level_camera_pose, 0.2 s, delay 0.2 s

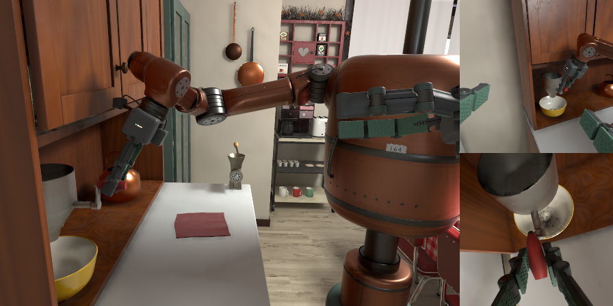R -256 261 694, -47 87 -14, 0 16 99, 25. L 138 61 409, -94 13 31, 33 33 88, 138. Camera 568, 1 25 97, 100 -3 0
R436565423453587486500516599025 L534515352406513531533533588138

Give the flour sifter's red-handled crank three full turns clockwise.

R436581435453587488501514599020 L535515353406513530533533588138
